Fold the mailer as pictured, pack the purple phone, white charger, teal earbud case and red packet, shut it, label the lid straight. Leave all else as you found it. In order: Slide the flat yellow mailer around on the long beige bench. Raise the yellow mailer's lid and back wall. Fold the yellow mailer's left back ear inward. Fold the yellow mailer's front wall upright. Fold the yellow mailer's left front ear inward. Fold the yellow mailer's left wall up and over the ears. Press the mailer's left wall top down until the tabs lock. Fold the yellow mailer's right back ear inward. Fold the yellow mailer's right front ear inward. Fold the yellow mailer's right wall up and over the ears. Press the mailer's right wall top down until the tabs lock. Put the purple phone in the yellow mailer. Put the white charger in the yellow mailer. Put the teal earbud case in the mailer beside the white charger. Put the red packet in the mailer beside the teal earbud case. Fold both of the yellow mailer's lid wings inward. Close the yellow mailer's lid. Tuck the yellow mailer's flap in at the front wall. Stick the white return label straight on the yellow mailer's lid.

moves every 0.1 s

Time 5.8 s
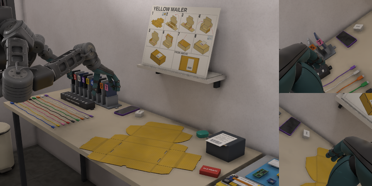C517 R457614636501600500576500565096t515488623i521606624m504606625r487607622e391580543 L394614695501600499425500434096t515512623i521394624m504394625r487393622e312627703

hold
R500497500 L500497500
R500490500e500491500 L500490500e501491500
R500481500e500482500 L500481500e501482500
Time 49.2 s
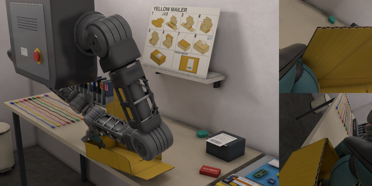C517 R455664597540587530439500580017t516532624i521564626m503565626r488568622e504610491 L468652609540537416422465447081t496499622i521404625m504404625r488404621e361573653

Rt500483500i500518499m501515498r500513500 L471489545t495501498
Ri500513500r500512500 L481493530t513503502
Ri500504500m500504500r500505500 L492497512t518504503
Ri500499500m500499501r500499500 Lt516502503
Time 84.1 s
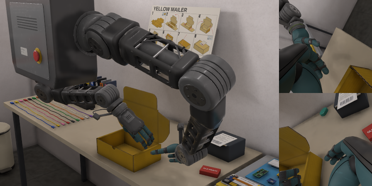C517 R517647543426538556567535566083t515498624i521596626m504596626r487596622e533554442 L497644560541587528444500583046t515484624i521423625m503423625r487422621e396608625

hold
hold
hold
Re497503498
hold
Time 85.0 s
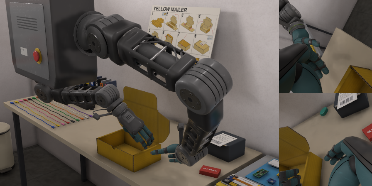C517 R518647544426538556567535566083t515498624i521596626m504596626r487596622e531556440 L497644560541587528444500583046t515484624i521423625m503423625r487422621e396608625

R499500500e492506495
Re493505496
Re493506496
R500500500500499500500e492506495
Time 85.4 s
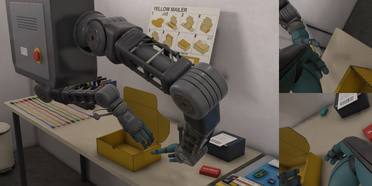C517 R517647544426538556567535566083t515498624i521596626m504596626r487596622e528558438 L497644560541587528444500583046t515484624i521423625m503423625r487422621e396608625

Re492506495
Re491507495
Re491507495
Re490508495
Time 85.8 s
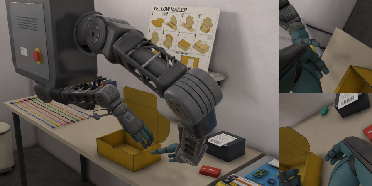C517 R517647543426538555566535566083t515498624i521596626m504596626r487596622e524560436 L497644560541587528444500583046t515484624i521423625m503423625r487422621e396608625

Re489508495
Re488509495
Re487509495
Re487510495
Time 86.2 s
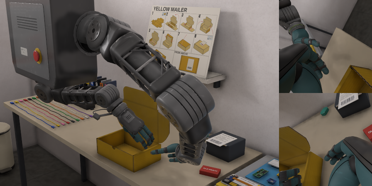C517 R517647544426538555566535566083t515498624i521596626m504596626r487596622e520563434 L497644560541587528444500583046t515484624i521423625m503423625r487422621e396608625

R500500501e485511495
Re484512495
R502498501501499497500t500506500i500491499m500496499r500496500 L498499503499497500500t500510500i500489500m501489500r500489500
R506495501503498490500 L492499510496490500500t500522501i500477500m501479501r500480501
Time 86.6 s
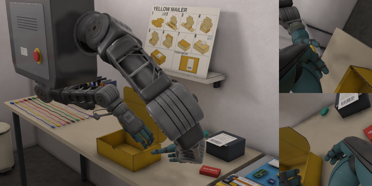C517 R518647544426538555567534566080t515499624i521593626m504595625r487596622e514567432 L497643560541587528443500582051t515486624i521420626m504420625r487419622e396608625

R509492501504496483500t500506500i500497500m500495500r500496500 L486498515493484501500t500519501i500478500m500478500r500482500
R509492501504496481500t500504500i500499500m500495500r500495500 L483497518492481501500t500513499r500487499
R509492502504496480500t500504500i500497500m500499500r500495500 L483497518492480501500
R510491502505496480500t500502500i500498500m500497500r500497500 L484497518492480501500
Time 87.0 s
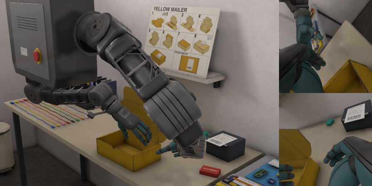C517 R522644544434553554569513571068t515506624i521587625m504590625r487589622e513566430 L491643567533590527425507566093t515507625i521398625m504399625r487399621e384608622

R510492502505495480500e487504495 L483497518492481501500
R509492502505495481500i500501500e486506495 L483497518493481501500
R509492502504496481500e485506495 L483497519493481501500e474496492
R509492501504496481500e484507495 L484497518492480501500e476496492
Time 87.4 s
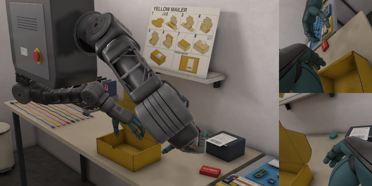C517 R526641545447566553565491576066t515506624i521587625m504588625r487588622e508567429 L484642574524594525410512543094t515508624i521398626m504399625r487398621e373607619

R509492501504496481500e484507497 L484497518492480500500
R509492502505495481500 L484498518493481501500
R510491502504495481500 L484497518493481501500
R510491503502495481500 L484497519492481501500
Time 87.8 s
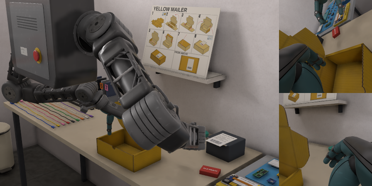C517 R530638545463575554555471578066t515507624i521587625m504588625r487588622e501571428 L477641582517597520402514516094t515508624i521398626m504399625r487398621e363604615

R511491503500494482500 L483497520492481500500
R511490504499493483500 L483497521493481500500
R512489505497493483500 L482497522494481499500
R513488506495492483500 L482497523495480498500
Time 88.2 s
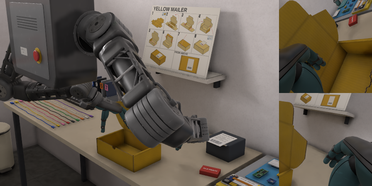C517 R535635546478584550539460583066t515507624i521587625m504588625r487588622e505568428 L470639590513598513402514488094t515508624i521398626m504399625r487398621e354601612

R513488506493492484500 L480497525496480497500
R514487507491491485500 L480496527497480496500
R512488507491492487500 L481497526498483496500
R510491505493494490500 L486498520499487497500
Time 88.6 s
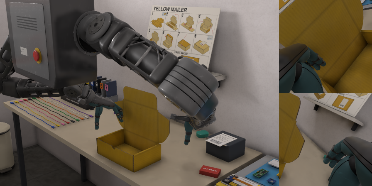C517 R541630549491592538520464591066t515507624i521587625m504588625r487588622e524550432 L463638600514598511410518461094t515508624i521398626m504399625r487398621e344595608

R507494503495496493500 L490498515500490497500e489492498
R505495501495496494500 L490499512500492497500e491492499
R507494502496497493500 L490499513500492498500
R507493504494496492500e497507498 L488498518500490497500
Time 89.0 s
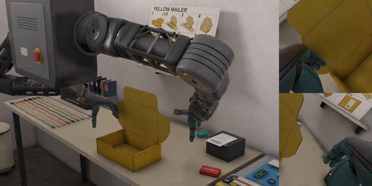C517 R544627549498595532512469594066t515507624i521587625m504588625r487588622e531541436 L459638606517598512416521450094t515508624i521398626m504399625r487398621e340591607

R510490507492494488500e491522495 L484497524499485495500
R513488507490492486500e489529496 L479497530499482494500
R515487508490491485500e494527501 L477497532499480494500
R512488506492493487500 L478497533500480494500
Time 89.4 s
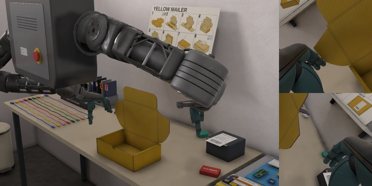C517 R549623552512597520498480598066t515507624i521587625m504587625r487588622e528551436 L451636617521597515431525432094t515508624i521398626m504399625r487398621e333585604

R506494503495496493500 L480498533500480494500
R501499500 L482496535499480494500
L485495538499480495500e499500488
L489494542498480496500e505507494
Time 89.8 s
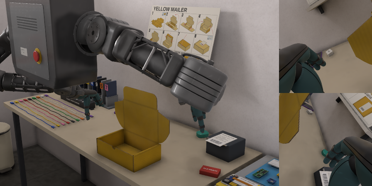C517 R551621552518597516493485599066t515507624i521587625m504587625r487588622e528553436 L444635632524595520455529415094t515508624i521398626m504399625r487398621e331583597

L494494545498481496500e511514498
L499494548497481497500e518522502
L503493552496481497500e525527509
L507492556495481498500e533531515
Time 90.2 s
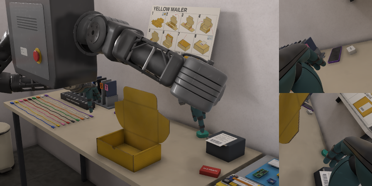C517 R551621552518597516493485599066t515507624i521587625m504587625r487588622e528553436 L443633651523595521480526405094t515508624i521398626m504399625r487398621e337590598

L510492558495482498500e539532521
L512492559495482499500e545530525
L512492560495482499500e549527529
L512491561495482499500e551522531
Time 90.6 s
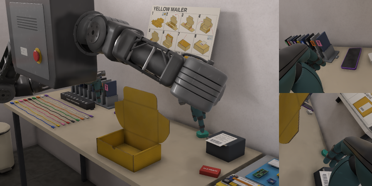C517 R551621552518597516493485599066t515507624i521587625m504587625r487588622e528553436 L448630674520596519505518402094t515508624i521398626m504399625r487398621e354602608

L512492560494482499500e552517533
L510493547495486499500e542509527
L506496525498493499500
L501499506500498500500
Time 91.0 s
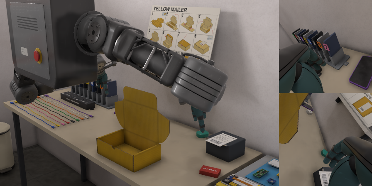C517 R552621553518597516493485599066t515507624i521587625m504587625r487588622e528553436 L452627692518597516523511403094t515508624i521398626m504399625r487398621e371607618

hold
hold
hold
hold
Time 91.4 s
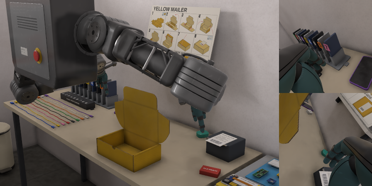C517 R551621552518597516493485599066t515507624i521587625m504587625r487588622e528553436 L452627692518597516523512403094t515508624i521398626m504399625r487398621e371607618

R500502500 L499502499
R500508500e500508500 L500508500e499509500
R500517500e500516500 L500517500e500518500
R499525500e499524500 L500525500e500524500
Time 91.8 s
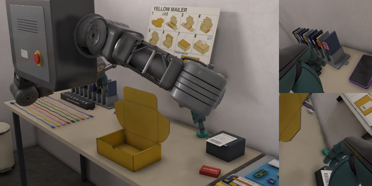C517 R551625552518597516493485599066t515507624i521587625m504587625r487588622e528557436 L452631692518597516523512403094t515508624i521398626m504399625r487398621e370610618

R500528500e498529500 L500528500e500523498
R500526500e498527500 L500527500e500522499
R500522500e499523500 L500523500e500522500
R500520500e500521500 L500520500e500522501
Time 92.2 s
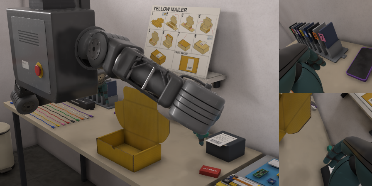C517 R551635552518597516493485599066t515507624i521587625m504587625r487588622e527567436 L452641692518597516523512403094t515508624i521398626m504399625r487398621e370619617

R500519500e501518500 L500518500e500522501
R500512500e502511500 L500511500e501518502
Re502503500
hold
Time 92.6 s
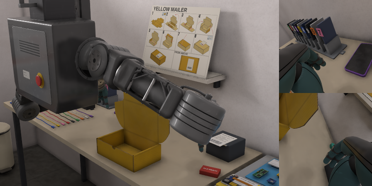C517 R551640552518597516493485599066t515507624i521587625m504587625r487588622e528572436 L452646692518597516523512403094t515508624i521398626m504399625r487398621e371626618

hold
hold
hold
hold
Lr500502501
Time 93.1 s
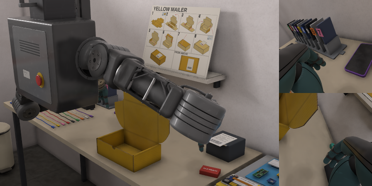C517 R551640552518597516493485599066t515507624i521587625m504587625r487588622e528572436 L452646692518597516523512403094t515508624i521398626m504399625r487398621e371625618

Lt500502499i501498499m501498500r500519499
Lt500504499i502497499m502497500r502553480
Lt500504499i503496499m502496500r503556454
Lr501534450
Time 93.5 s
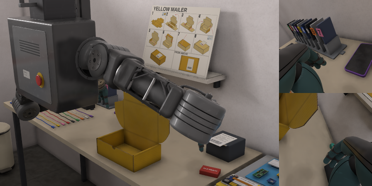C517 R551640552518597516493485599066t515507624i521587625m504587625r487588622e528572436 L452646692518597516523512403096t515512623i523396625m506395625r489457588e371625618

Lm501498500r501509467
hold
hold
Lr500500499
Rt500497500i500503500m500501500r500498500
